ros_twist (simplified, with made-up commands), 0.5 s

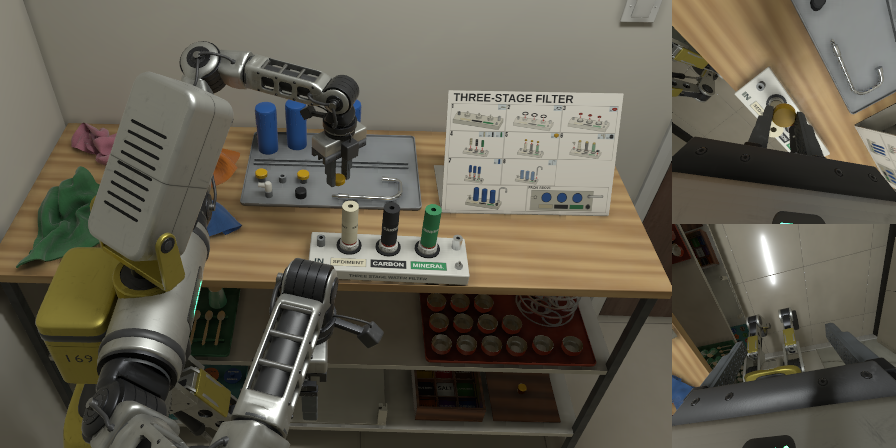R 309 -143 1112, 0 0 -100, 0 -100 0, 110. L 343 400 1052, 0 1 -100, 77 64 0, 30. Base. Camera 343 -675 1938, 0 72 -69, 100 1 1

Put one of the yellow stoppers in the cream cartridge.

right_twist: {linear: {x: 0.000, y: 0.000, z: 0.000}, angular: {x: 0.00, y: 0.00, z: 0.00}}
right_gripper: {position: 0.110}
left_twist: {linear: {x: 0.060, y: -0.092, z: -0.017}, angular: {x: -0.01, y: 0.00, z: -0.19}}
left_gripper: {position: 0.020}
cmd_vel: {linear: {x: 0.000, y: 0.000}, angular: {z: 0.000}}
